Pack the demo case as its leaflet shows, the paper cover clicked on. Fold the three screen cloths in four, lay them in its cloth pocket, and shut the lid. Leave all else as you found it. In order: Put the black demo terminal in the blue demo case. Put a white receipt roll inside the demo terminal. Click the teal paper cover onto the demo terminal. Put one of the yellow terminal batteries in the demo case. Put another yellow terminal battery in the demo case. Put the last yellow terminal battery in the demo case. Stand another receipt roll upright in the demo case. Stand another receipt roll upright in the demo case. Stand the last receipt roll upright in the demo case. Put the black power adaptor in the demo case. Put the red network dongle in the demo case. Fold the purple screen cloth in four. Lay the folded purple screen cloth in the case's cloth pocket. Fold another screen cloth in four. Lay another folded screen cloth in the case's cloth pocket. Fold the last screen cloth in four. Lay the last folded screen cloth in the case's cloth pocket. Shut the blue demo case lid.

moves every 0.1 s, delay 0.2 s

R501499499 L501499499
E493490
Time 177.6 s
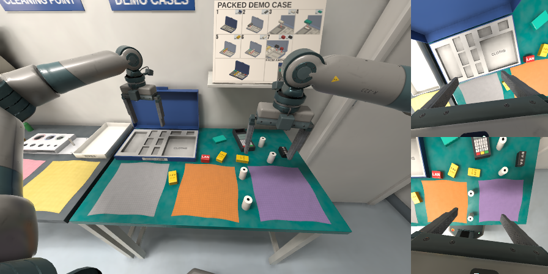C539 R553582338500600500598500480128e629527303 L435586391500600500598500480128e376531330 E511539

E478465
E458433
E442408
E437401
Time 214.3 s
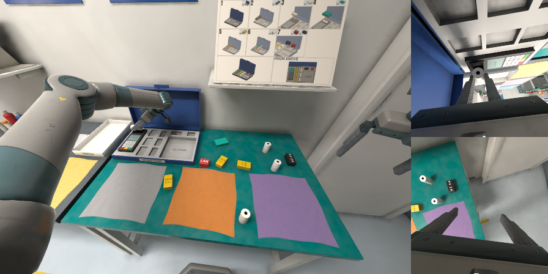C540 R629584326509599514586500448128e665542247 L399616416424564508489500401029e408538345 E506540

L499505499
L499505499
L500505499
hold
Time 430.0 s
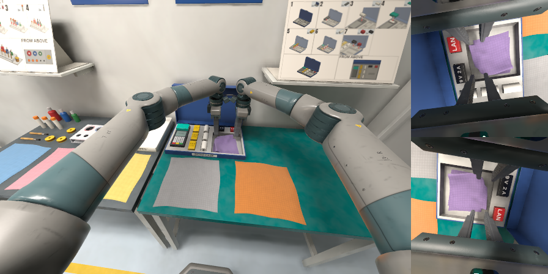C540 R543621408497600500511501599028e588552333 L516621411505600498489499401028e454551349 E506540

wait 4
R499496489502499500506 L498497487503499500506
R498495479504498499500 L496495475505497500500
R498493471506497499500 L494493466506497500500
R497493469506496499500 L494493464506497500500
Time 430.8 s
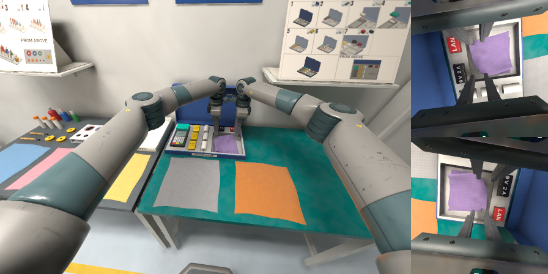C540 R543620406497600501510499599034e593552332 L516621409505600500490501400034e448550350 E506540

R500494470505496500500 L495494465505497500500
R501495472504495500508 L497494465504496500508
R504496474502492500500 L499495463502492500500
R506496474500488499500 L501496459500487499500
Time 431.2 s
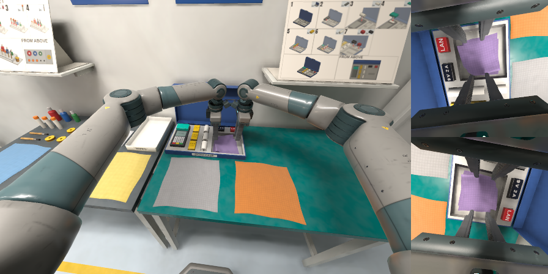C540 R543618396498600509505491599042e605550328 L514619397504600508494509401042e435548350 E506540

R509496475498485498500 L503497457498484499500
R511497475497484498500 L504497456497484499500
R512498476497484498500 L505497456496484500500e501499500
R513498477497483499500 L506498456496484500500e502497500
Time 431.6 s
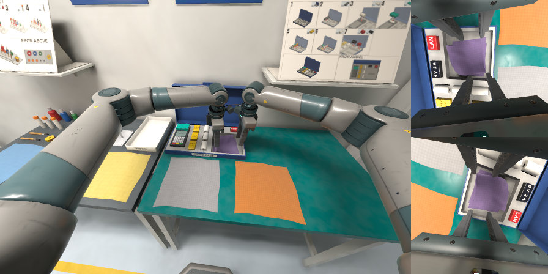C540 R545617387498600509490491599042e612550324 L514617383504599510510510401042e430548350 E506540

R513498479498483498500 L507498457497484500500
R513498480498484498500 L508499457497484500500
R513498481498484498500 L511498458497483500500
R513499483498483499500 L514499459497482500500
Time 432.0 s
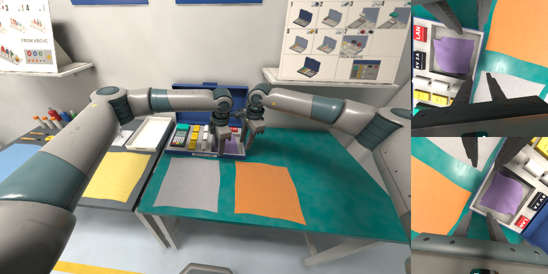C540 R550616379499600506469494595042e618549321 L517617367502600507530506405042e431546350 E506540

R514500485498482499500 L518500460497482500500
R514501487498483499500 L520501461497483500500
R514501487498483499500 L521501461498483500500
R513501488498483499500 L521502461498483500500e526500500
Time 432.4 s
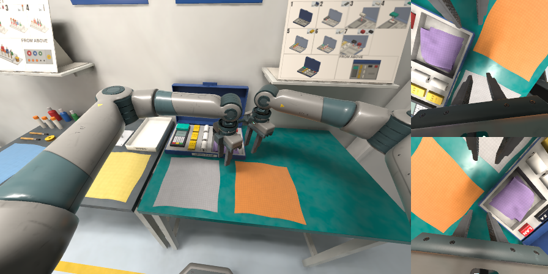C540 R555616373499600504449496586042e623549317 L522617352501600505551503414042e438547350 E506540

R513501488499482500500 L521501461498483500500
R513502489499482500500 L520501462498482500500
R511503489499483499500e507499494 L521502462497482500500
R510504490498483499500 L522503463497483500500
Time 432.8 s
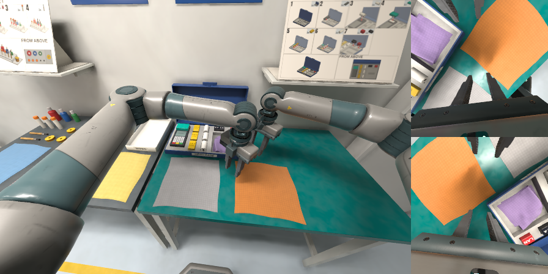C540 R560617369499600502432498573042e627550314 L530617339500600503568502427042e448546350 E506540

R508504491499482499500 L523505466498483500500
R507505492499482500500 L525506468499482500500
R506507493500482500500 L527508470500482499500
R504508494500482500500 L528509471500482499500
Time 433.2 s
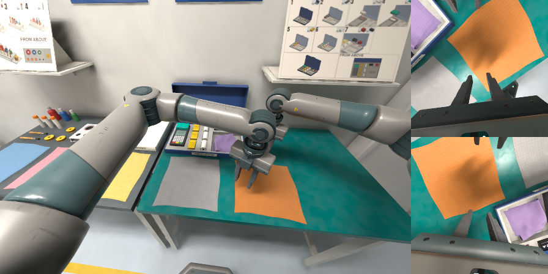C540 R564618366500600500417500556042e630549311 L539618326499600500583500444042e459547349 E506540

R502509494500482500500 L527510473500482499500
R502510494500482500500 L527510473500481500500
R502510494500482500500 L527510472500482500500
R502509495500483500500 L526509473500483500500
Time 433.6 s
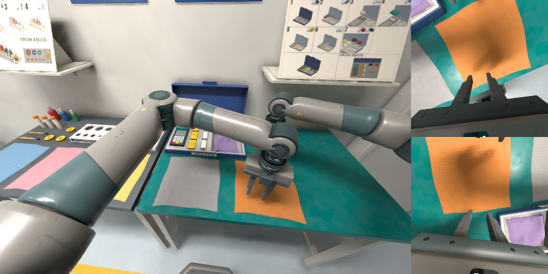C540 R566621364499600500406500535042e632551310 L549622316500600500594500465042e472550346 E506540

R501506496500488499500 L518506481500488499500
R500502498
hold
hold
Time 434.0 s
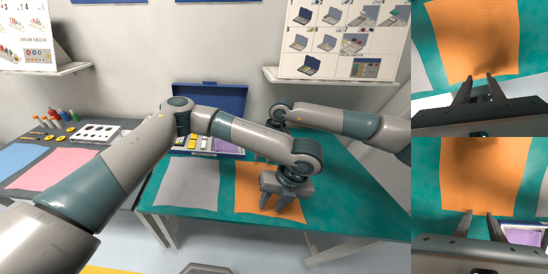C540 R566625362500600500401500517042e632553309 L557625308499600500599501483042e480552343 E506540

hold
hold
hold
hold
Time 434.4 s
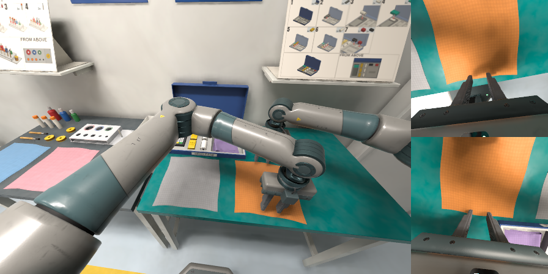C540 R566625362500600500401500517042e632553309 L557625307500600500599500484042e481552343 E506540

hold
hold
R500499499
hold
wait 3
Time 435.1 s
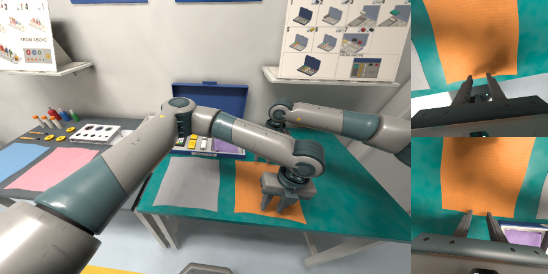C540 R567625362500600500401500517042e632553309 L557625308500600500599500484042e480552343 E506540

R499504499 L499505499
R500510500 L499510500
R500515500 L499515500500501500500
R501515500 L499514500
R500512500 L499511499
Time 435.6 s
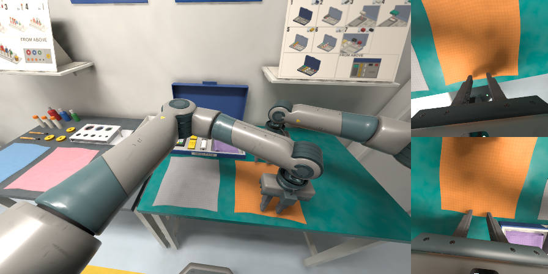C540 R567628363500600500401500517042e632554309 L557628308500600500599500483042e480554343 E506540

R500507500 L499507499
R499505499 L499505499
R499504499 L499504500
L499503500
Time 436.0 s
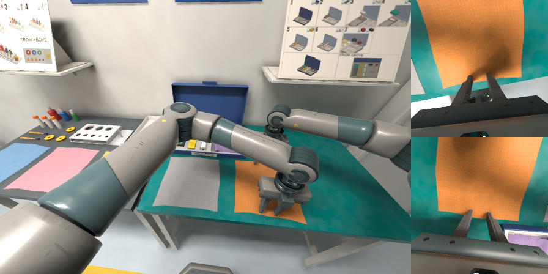C540 R567632363500600500401500517042e632556309 L557632308500600500599500483042e481556343 E506540

hold
hold
R499500499500500500492 L499501499500500500492
hold
L499501499501500500490
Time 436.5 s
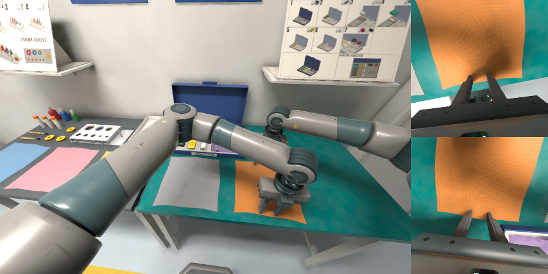C540 R567632363500600500401500517040e632557309 L557632308500600500598500483042e481557343 E506540

hold
L499501499500500500509
hold
R499500499500500500503
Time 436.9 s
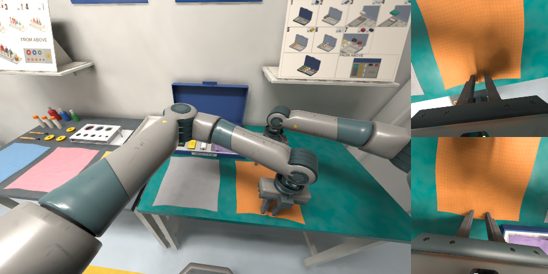C540 R567632363500600500401500517034e632557309 L557632308500600500598500483028e481557343 E506540

hold
R499500499500500500490 L499501500500500500493
R499500499500500500490
R500500499500500500490 L499501500500500500490
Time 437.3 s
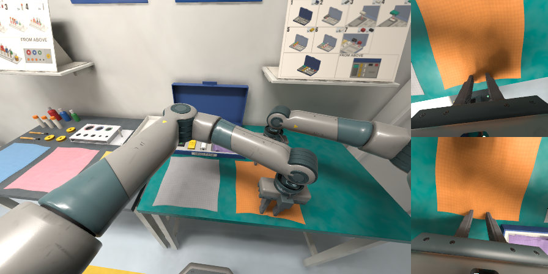C540 R567632363500600500401500517037e633557309 L557632308500600500598500483036e481557343 E506540

R500500499500500500503
R499500499500500500497 L498501499501500500504
hold
hold
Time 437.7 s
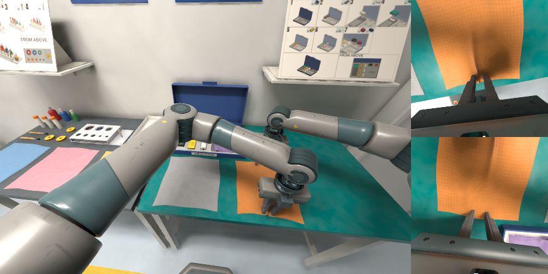C540 R567632363500600500401500517029e633557309 L557632308500600500598500483022e481557343 E506540

L499501499
R499500499500500500493 L499501499500500500492
hold
hold
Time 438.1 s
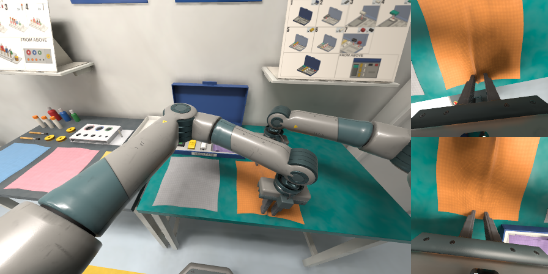C540 R567632363500600500401500517018e633557309 L557632308500600501598500483026e481557343 E506540

hold
R499500499500500500495 L499501500500500500495
hold
R499500500500500500493 L499501499500500500493
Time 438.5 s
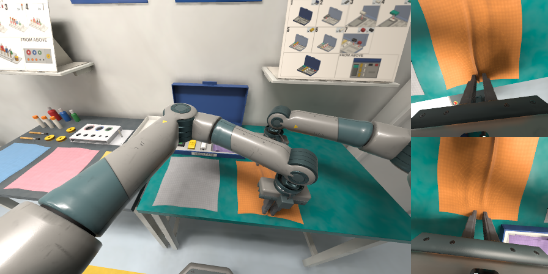C540 R567632363500600500401500517014e633557309 L557632308500600500598500483014e481557343 E506540

R499500500500500500493 L499501499500500500493
hold
hold
hold
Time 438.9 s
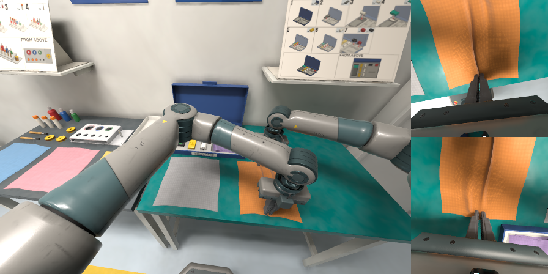C540 R567632363500600500401500517007e633557309 L557632308500600500598500483004e481557343 E506540

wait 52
R499496500 L500497499
R499492500 L500493499
R499489499 L499489499500500500495
R499487499500501500495 L498487499
R498486499 L498486499500501500500
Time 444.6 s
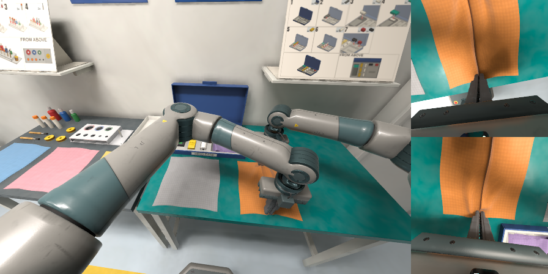C540 R567630363500600500401500517003e633556309 L557630308500600500598500483002e481556343 E506540

R497486499 L498486499
R494485500 L495485500
R491483500 L492483500500499500500
R488481500500499500500 L490481500
